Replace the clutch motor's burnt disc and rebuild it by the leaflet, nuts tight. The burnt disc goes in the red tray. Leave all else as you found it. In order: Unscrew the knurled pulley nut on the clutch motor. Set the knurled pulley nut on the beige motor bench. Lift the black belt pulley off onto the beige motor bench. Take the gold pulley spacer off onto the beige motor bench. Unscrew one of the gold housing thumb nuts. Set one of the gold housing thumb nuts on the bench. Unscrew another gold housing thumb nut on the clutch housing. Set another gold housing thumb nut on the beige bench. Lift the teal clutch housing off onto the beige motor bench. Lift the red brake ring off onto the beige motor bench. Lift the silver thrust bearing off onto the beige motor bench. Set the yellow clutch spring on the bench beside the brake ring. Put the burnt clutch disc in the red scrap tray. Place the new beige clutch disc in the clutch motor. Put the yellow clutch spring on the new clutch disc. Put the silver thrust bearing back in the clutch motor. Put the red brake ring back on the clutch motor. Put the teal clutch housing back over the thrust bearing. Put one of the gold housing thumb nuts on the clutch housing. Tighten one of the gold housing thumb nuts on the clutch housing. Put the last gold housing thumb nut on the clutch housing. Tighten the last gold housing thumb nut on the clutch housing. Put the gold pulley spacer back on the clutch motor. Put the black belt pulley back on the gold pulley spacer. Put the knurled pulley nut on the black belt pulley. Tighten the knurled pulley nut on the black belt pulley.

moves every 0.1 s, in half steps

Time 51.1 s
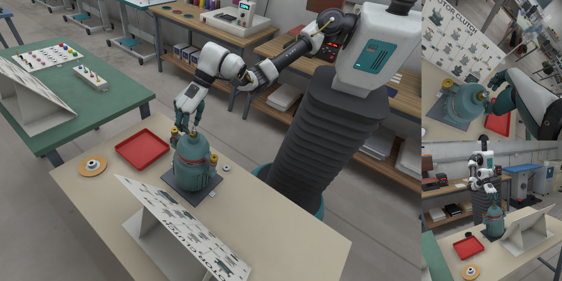C546 R494618381499600500434500425033t515523624i524571625m506571625r490540566l478539560e556611450

R523532494
R508532499t500506500i500494500m500495500
R502520500i500490500
R502508500t500506500i500495500m500495500
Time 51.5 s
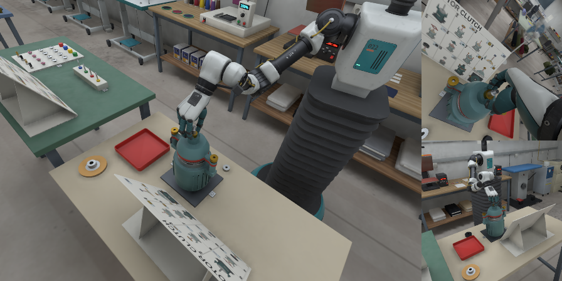C546 R496624380500600500435500424023t515528625i524565626m506566625r490540566l478539560e559614451

Rt500505500i500495500m500495500
Rt500501500i500499500m500497500
Rt501505498i500496499m500498499r500500499l500500499
Rt501508497i499495498m500498498r500500497l501500497
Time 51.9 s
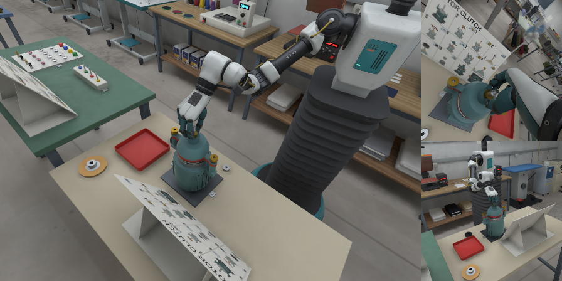C546 R496624380500600500435500424020t515528624i524563626m506564625r490540566l478539559e559614451

Rt501510497
Rt501512498i499494499m500496499r500500497l501500497
Rt502513497i499493499r500500497l500500498
Rt502514497m500495499l500500498
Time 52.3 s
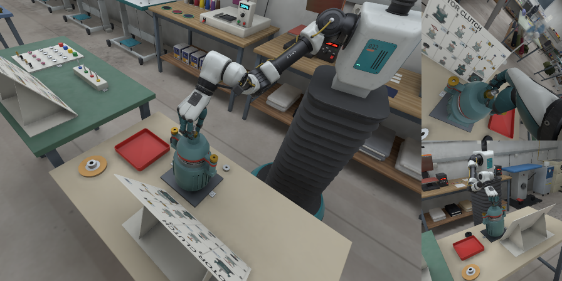C546 R496624380500600500435500424019t515529624i524563626m506563625r490540562l479539556e559614451

Ri499492498r500500497l500501498
R504486501
R504460501r500501497l501501498
R502430500
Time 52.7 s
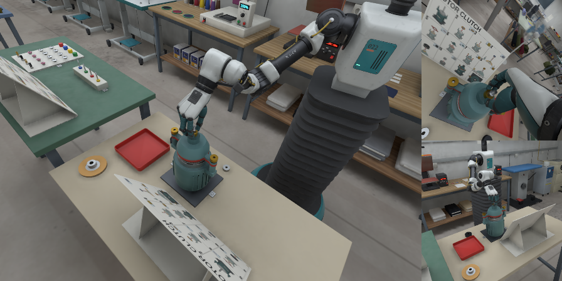C546 R496621380500600500435500424018t515530624i524563626m506563625r490541559l479540553e558613450

R502406502r500501497l500501498
R494412515
R481430533
R462470563r499501499l500501499
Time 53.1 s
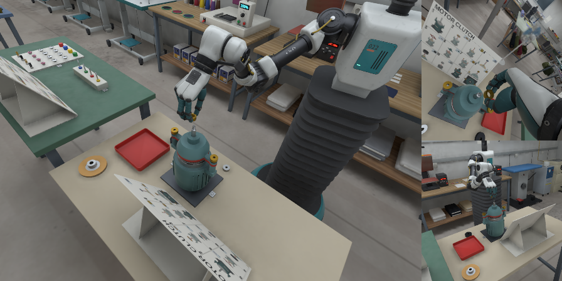C546 R494606384499600500435500424018t515530624i524563626m506563625r490541557l479541552e553607448

R446510589
R441552604500502500500
R445580607
R461604597498502500500
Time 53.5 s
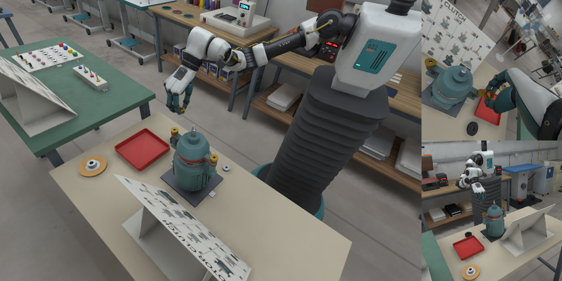C546 R483617403500600501434500425018t515530624i524563626m506563625r490542556l478542551e547602473

R475616581498502500500
R490630563
R499640546500504500500
R507646533
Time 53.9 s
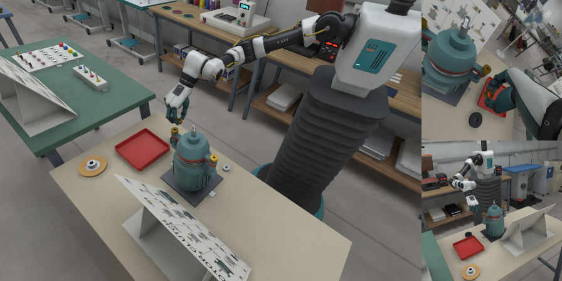C546 R480642414500600500433500426018t515530624i524563626m506563625r490542556l478542551e549599492

R511650520500504500500
R510652514
R509650507
R510640504500502502500
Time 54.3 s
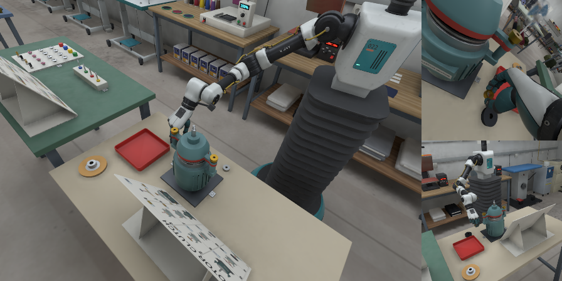C546 R482671417501600500432500427018t515530624i524563626m506563625r490542556l478542551e558613488

R508622501
R504592499
R502560498
R502532498
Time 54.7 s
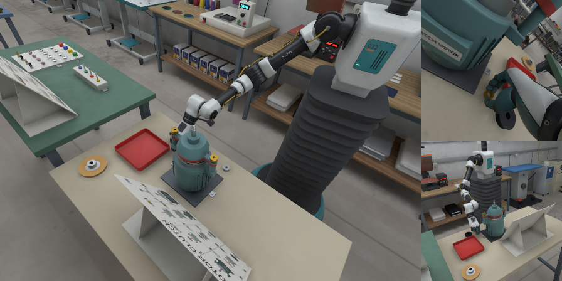C546 R482688417500600499431500427018t515530624i524563626m506563625r490542556l478542551e563621479

hold
R504500501
hold
hold
Rt501506498i499496498m500498499
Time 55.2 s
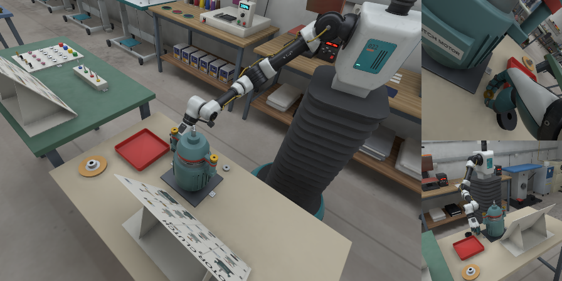C546 R482688417500600499432499427018t515530624i524563626m506563625r490542556l478542551e564622478

R502498500t501500500i500499500m500499500
Rt500498500i500502500m500502500
R504496501t500496500i500504500m500504500
R504488501t500494500i500508500m500507500r500499502l500499501
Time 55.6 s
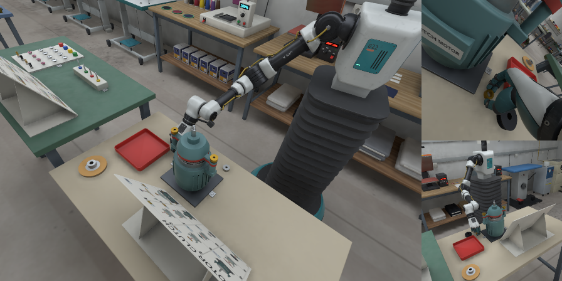C546 R482688417500600500431500427024t515527624i524566626m507566625r490542556l478542551e564622478

R504474501t500493500i500508500r501497503l501498505
R502444500t500496500i500504500m500503500r500499506l500499503
R506416501500502500500m500502500r500499504l501497504
R510384498500508500500r500500503l501498503
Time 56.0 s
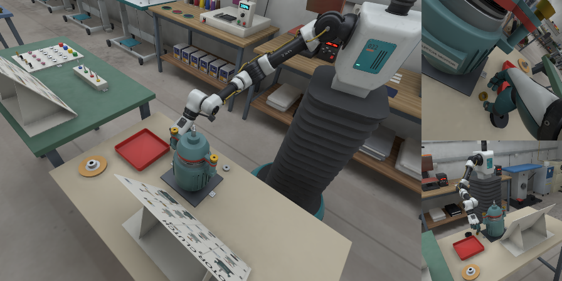C546 R483678417500600500431500428035t515522624i524572626m507571625r490540562l479539556e562619483

R519364495500514500500r500500502
R530352490500520500500r500500502l500500502
R541350486500522500500r500500502
R554356476500522498500r500500502l500500501
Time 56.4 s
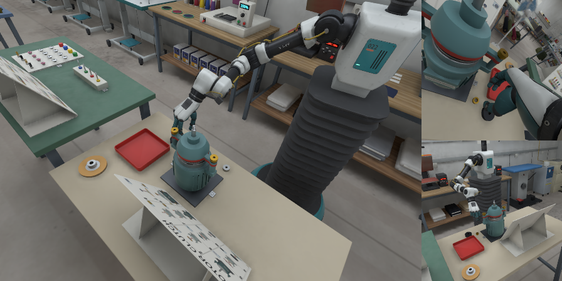C546 R487655415499600500423499436035t515522624i524572626m507572626r490540564l479539558e557608495

R564364467500522498500r500500502l500500501
R576374451500522498500
R580388440500522500500
R576412427500520498500
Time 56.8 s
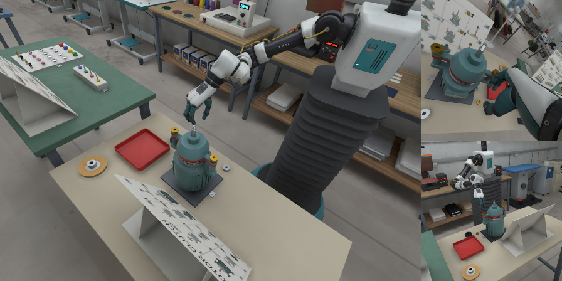C546 R500632408499600499415499447035t515522624i524572626m507572626r490540566l478539559e554607491

R567434421500518498500
R558452414502518498500
R552468403502518498500
R547480390502518498500
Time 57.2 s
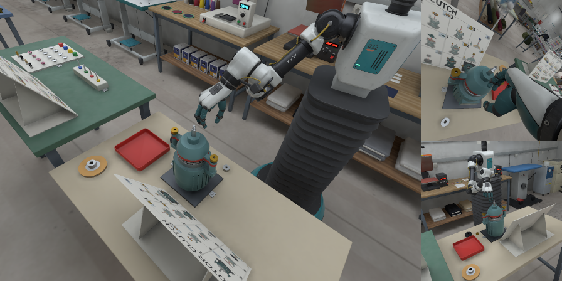C546 R511622390500600499409500459035t515522624i524572626m507572626r490540566l478539559e566623457

R537500378502514500500
R524522370502512500500
R511548388502508500500
R502566421
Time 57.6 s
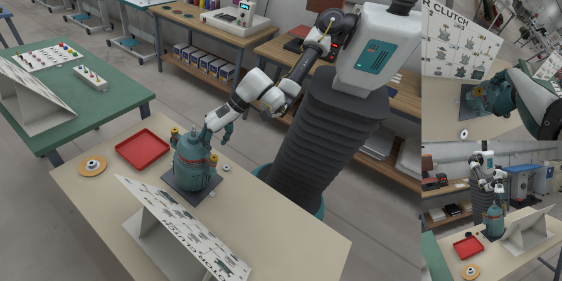C546 R515627368501600501406501466035t515522624i524572626m507572626r490540566l478539559e580622429

R498568461
R500556486498500502500t500502500i500496500m500497500
R502534498t500511500i500493500m500489500
Ri500493500
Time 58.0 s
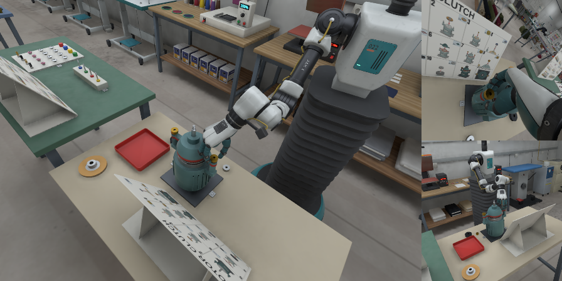C546 R514637365500600500406500466024t515528624i524567626m507565626r490540566l478539559e584623428

Rt500505500i500493500m500494500
Ri499497499m500498499
Rt502512496i499492497m499493496r500501498l501501499
Rt503522492i498488496m499489495r500500497l501501497
Rt503527489i498486495m499487494
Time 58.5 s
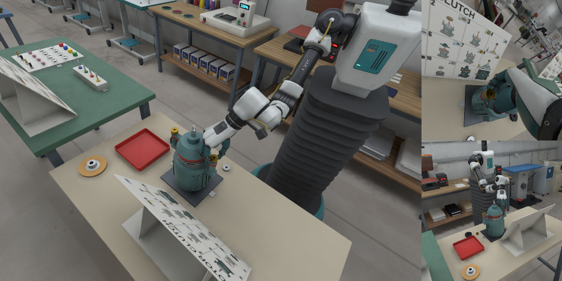C546 R514637365500600500406500466019t515530624i524564625m506563625r490540564l479539558e584624428

Rt503521493i498489497m500490496r500500497l501500497
Rt502517495i498490497m500492497r500500497
Rl500500498
Rr500500497l500500498
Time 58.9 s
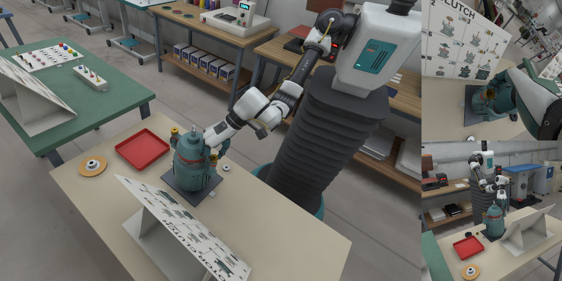C546 R514637365500600500406500466019t514530624i524565626m506563625r490540561l479540555e584624428

Rl500500498
Rr500501497l500501498
R502496498500488500500l500501498
R502496498500452500500
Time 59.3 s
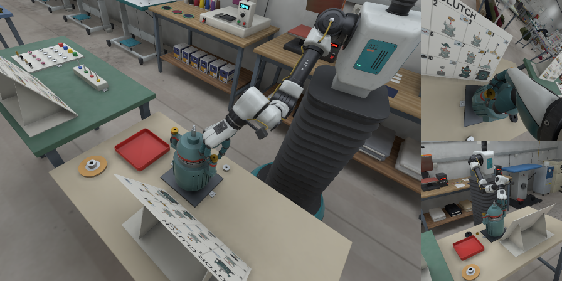C546 R514637365500600500407500462019t514530624i524564625m506563625r490541558l479540552e584624428

R502496500500414500500t503520493m500491496r499501499l500501499
R504496501500390500500t503521493i498489497m500490496
R504496501500384500500t503519494i499490497m500492497l500501499
R504496499500384500500t503521493i498488496m499490496r500501499
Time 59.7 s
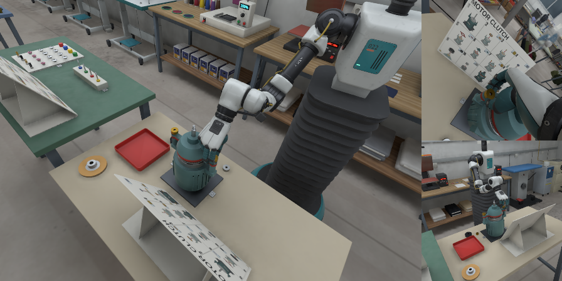C546 R514637365500600501451501413019t514530624i524564625m506563625r490541557l478542551e574623439

R504496501498386500500t503524492i498487496m499489496
R504496501498386500500t503526490m500488495r500502499
R504496501498398498500m500489495
R504496501498434498500i498486495
